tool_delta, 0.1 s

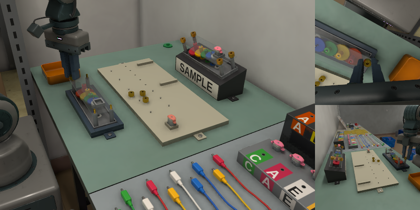R -226 382 769, 0 100 0, -87 0 49, 16. Camera 1275, 1 53 85, 100 -1 0

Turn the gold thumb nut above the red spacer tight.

R500500500500500562494
